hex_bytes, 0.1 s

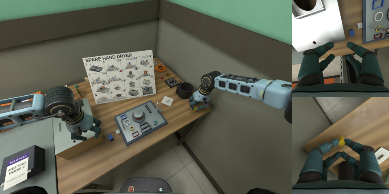R 307 588 408, -1 100 0, -100 -1 4, 10, tips 18 -10 131, 19 16 131, -19 7 129, -19 -4 129. L -238 479 192, 0 100 -1, 97 0 26, 29, tips 19 23 131, 19 -22 131, -19 -23 131, -19 23 131. Base. Camera 1461, 0 78 63, 100 0 0

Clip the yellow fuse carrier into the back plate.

87791377A7FF80885FFFF800800800800800800800800800800800800800800800800800800BE3800800800800800800800800800800800800800800800
